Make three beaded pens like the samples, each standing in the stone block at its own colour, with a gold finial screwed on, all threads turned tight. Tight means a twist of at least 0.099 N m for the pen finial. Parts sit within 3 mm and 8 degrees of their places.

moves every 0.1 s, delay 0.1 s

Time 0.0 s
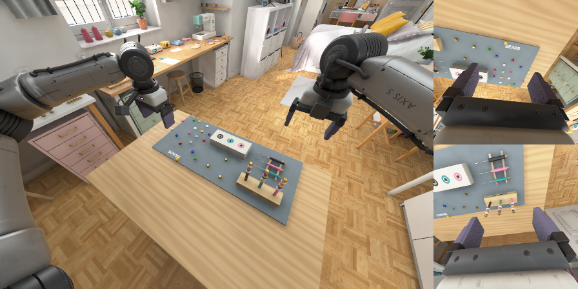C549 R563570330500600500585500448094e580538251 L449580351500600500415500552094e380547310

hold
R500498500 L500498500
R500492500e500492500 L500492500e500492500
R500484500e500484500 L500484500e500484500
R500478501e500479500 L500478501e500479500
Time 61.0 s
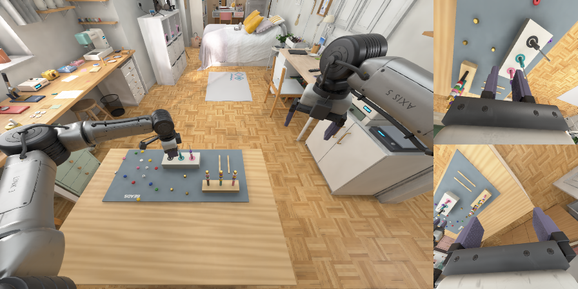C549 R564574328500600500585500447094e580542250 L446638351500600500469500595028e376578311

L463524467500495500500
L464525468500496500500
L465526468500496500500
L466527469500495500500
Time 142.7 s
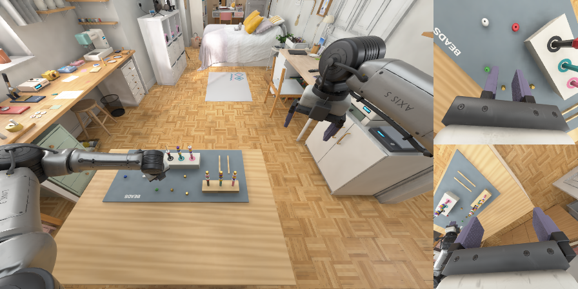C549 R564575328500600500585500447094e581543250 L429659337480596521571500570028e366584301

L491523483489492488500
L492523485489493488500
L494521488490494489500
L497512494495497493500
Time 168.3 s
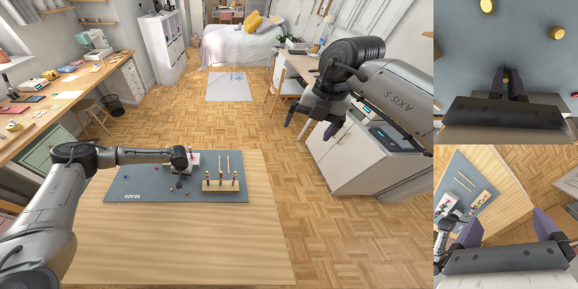C549 R564575328500600500585500447094e581543250 L458674346499600500400499509013e388596316

L495462505500483500500
L492460508500481500500
L489460511500481500500
L487462514500481500500
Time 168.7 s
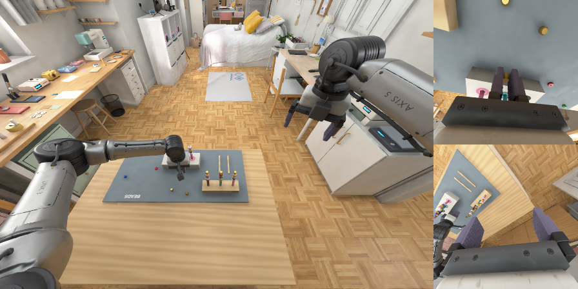C549 R564575328500600500585500447094e581543250 L455658349500600500401500483013e383590315

L484465517500481500500
L481468520500481500500
L479471522499481500500e493486497
L476475525500481500500
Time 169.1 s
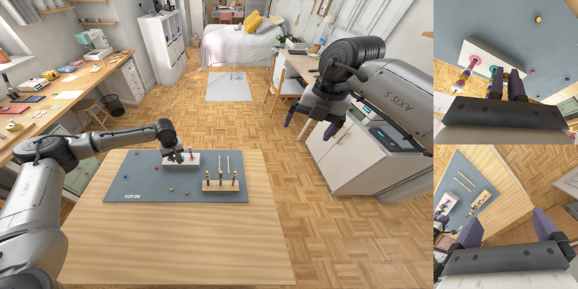C549 R564575328500600500585500447094e581543250 L447643357500600500410500455013e379585313

L475479526500481500500
L477487523500484500500
L482494519500484500500
L490499510500475501500
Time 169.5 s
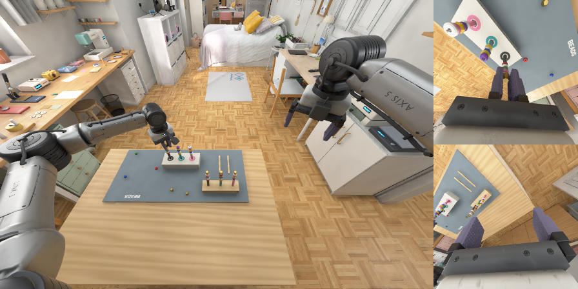C549 R564575328500600500585500447094e581543250 L437635367500600500425500433013e378582312

L497500503500465501500
L500501500500460500500
L500500500500458500500
L500500500500458500500
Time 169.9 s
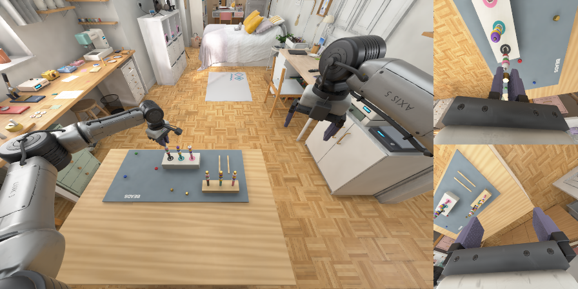C549 R564575328500600500585500447094e580543250 L436635369500600499469499405013e378583312

L501500500500458500500
L501500500500458500500e500498500
L500500500500462500500
L500500500500476500500
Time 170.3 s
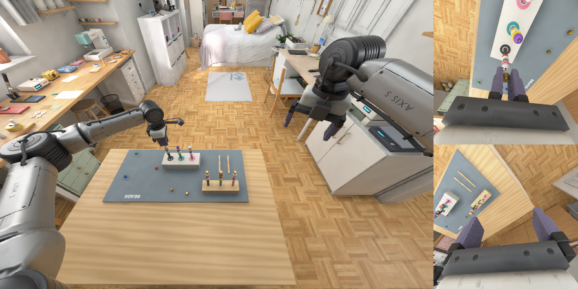C549 R564575328500600500585500447094e581543250 L436635369500600500531499405013e378583312

hold
L500500500
hold
hold
hold
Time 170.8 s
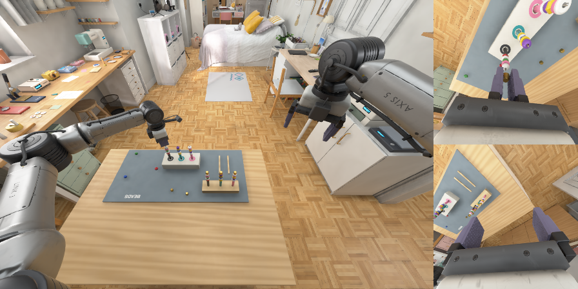C549 R562571327500600500585500448094e579539248 L433632367500600500545499411013e376579309

hold
L500503500
L500507500500499500500
L500511500
L500511500
